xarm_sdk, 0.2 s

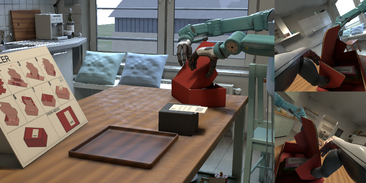R 552 -83 998, 3 48 -88, 59 70 41, 53, tips 15 12 124, 21 80 125, 4 80 125. L 547 96 998, 7 -48 -88, -63 66 -41, 53, tips 14 -12 124, 21 -80 126, 4 -80 125. Base. Camera 1079 1603 1253, -18 -96 -21, -98 18 0
right.set_servo_cartesian([551.9, -83.4, 998.0, 155.0, -15.0, 146.7])
right.set_gripper_position(473)
right.move_thumb(14.6, 11.8, 124.1)
right.move_index(21.3, 80.3, 125.4)
right.move_middle(4.3, 80.1, 124.9)
left.set_servo_cartesian([546.5, 96.1, 998.5, -155.0, -14.9, -143.2])
left.set_gripper_position(466)
left.move_thumb(14.3, -12.1, 124.2)
left.move_index(20.9, -79.9, 125.7)
left.move_middle(4.1, -79.7, 125.3)
base.move(0.0, 0.0, 0.0)

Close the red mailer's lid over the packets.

right.set_servo_cartesian([548.9, -83.3, 984.8, 155.0, -15.1, 146.7])
right.set_gripper_position(432)
right.move_thumb(16.4, 16.5, 124.1)
right.move_index(21.2, 80.1, 125.4)
right.move_middle(4.4, 79.6, 124.9)
left.set_servo_cartesian([543.4, 95.7, 985.1, -154.9, -15.0, -143.1])
left.set_gripper_position(442)
left.move_thumb(16.3, -15.6, 124.2)
left.move_index(20.9, -80.1, 125.7)
left.move_middle(4.2, -79.3, 125.5)
base.move(0.0, 0.1, 0.0)
